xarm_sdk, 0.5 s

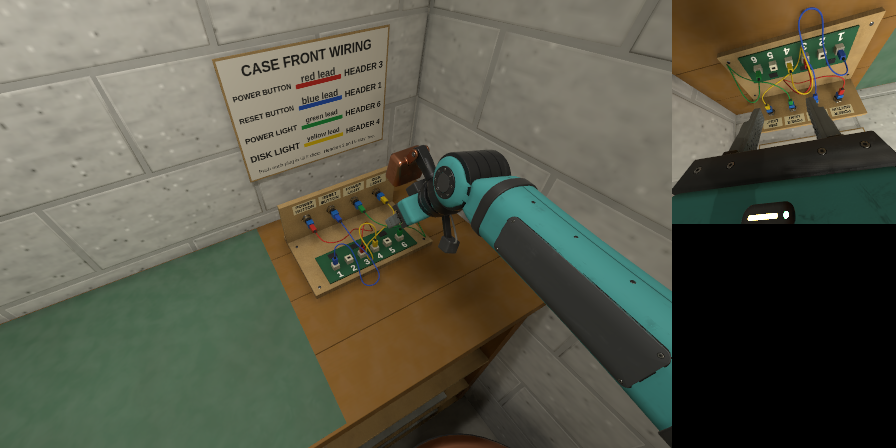R 604 69 197, 56 16 -82, -28 96 0, 60. Camera 161 283 658, 70 -10 -71, -19 -98 -5
arm.set_servo_cartesian([603.5, 69.3, 196.9, -179.8, 35.3, -163.8])
arm.set_gripper_position(462)

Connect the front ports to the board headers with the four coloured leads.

finish()
